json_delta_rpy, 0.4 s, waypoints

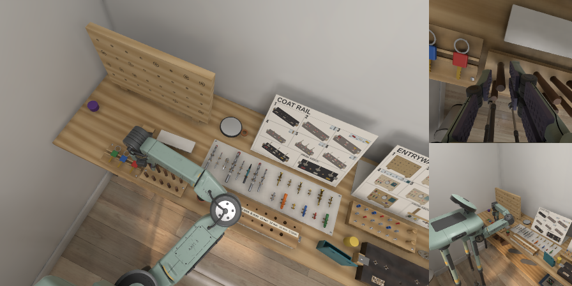R 613 231 86, 0 0 -100, 28 -96 0, 26. Base. Camera 394 -98 1100, 39 12 -92, 43 -90 7

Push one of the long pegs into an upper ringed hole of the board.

{"arm": {"position": {"x": 0.0, "y": 0.0, "z": -12.0}}}
